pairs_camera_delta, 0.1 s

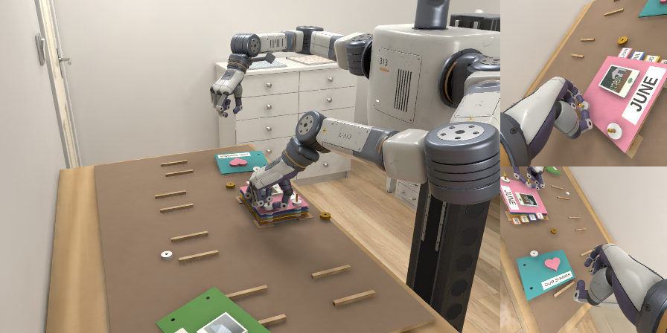R -60 -150 1324, 1 92 38, -58 32 -75, 19, tips 17 23 107, 17 71 107, 6 43 74, -10 40 66, -22 39 59. L 41 99 1000, 2 92 38, 99 5 -16, 7, tips 18 -31 106, 18 -62 108, 6 -44 64, -10 -42 57, -22 -41 53. Base. Camera 518, -2 -92 -39

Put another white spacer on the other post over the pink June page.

R: position x=+0 y=+0 z=+0 grip=+1 thumb thumb_x=+0 thumb_y=+0 thumb_z=+0 index index_x=+0 index_y=+0 index_z=+0 middle middle_x=+0 middle_y=+0 middle_z=+0 ring ring_x=+0 ring_y=+0 ring_z=+0 little little_x=+0 little_y=+0 little_z=+0 | L: position x=+0 y=+2 z=+1 rotation rx=+0.0 ry=-0.1 rz=+0.0 grip=-7 thumb thumb_x=+0 thumb_y=-2 thumb_z=-1 index index_x=+0 index_y=+4 index_z=-2 middle middle_x=+0 middle_y=+0 middle_z=+0 ring ring_x=-1 ring_y=-1 ring_z=-1 little little_x=+1 little_y=+1 little_z=+0 | base forward=+0 left=+0 turn_left=+0.0
